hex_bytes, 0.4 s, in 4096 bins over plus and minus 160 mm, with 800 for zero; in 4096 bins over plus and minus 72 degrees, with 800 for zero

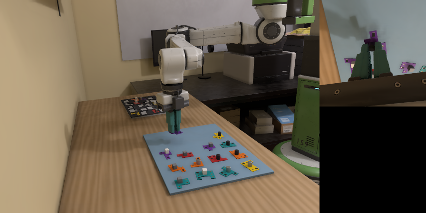R 27 342 795, 0 100 -1, 89 1 45, 11. Base. Camera 404, -2 32 95, 100 6 0

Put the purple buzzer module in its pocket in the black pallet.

C718EB7C47FF7FC83DED5800800800
